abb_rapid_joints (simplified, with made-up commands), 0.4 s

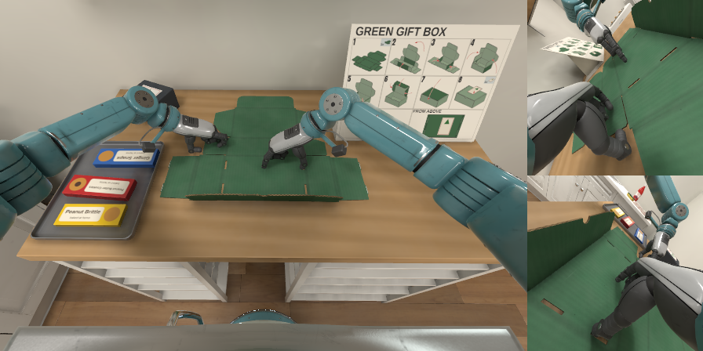R joints 62 22 -62 72 84 -67 -51, 515 -52 15, 0 1 -100, 5 100 1, 63, tips 14 -7 123, 15 97 126, 6 44 74. L joints 70 31 -77 55 114 -52 -76, 589 159 0, 13 -11 -99, -18 97 -13, 28, tips 16 -17 106, 16 -77 108, 6 -44 74. Torso joints 345. Base. Head 0 54. Camera 128 0 511, 58 0 -81, 0 -100 0
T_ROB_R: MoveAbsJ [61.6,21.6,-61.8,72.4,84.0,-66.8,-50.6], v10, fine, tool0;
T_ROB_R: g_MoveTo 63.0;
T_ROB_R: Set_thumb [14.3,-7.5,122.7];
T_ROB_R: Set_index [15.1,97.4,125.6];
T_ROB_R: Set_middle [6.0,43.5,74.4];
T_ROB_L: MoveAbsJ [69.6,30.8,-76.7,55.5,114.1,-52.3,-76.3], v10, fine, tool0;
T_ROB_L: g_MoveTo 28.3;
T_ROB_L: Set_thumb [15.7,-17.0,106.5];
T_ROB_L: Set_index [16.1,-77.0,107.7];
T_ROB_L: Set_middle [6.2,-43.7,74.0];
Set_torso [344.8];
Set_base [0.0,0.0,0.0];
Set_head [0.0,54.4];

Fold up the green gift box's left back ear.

T_ROB_R: MoveAbsJ [61.7,21.6,-62.0,72.1,83.8,-67.1,-50.6], v10, fine, tool0;
T_ROB_R: g_MoveTo 63.8;
T_ROB_R: Set_thumb [15.0,-12.5,123.3];
T_ROB_R: Set_index [16.2,90.6,127.1];
T_ROB_R: Set_middle [6.0,43.7,74.5];
T_ROB_L: MoveAbsJ [69.4,29.0,-76.9,55.1,113.1,-51.3,-75.0], v40, fine, tool0;
T_ROB_L: g_MoveTo 28.4;
T_ROB_L: Set_thumb [15.7,-16.6,106.3];
T_ROB_L: Set_index [15.5,-77.1,107.9];
T_ROB_L: Set_middle [6.2,-43.7,73.3];
Set_base [0.0,-0.1,0.0];
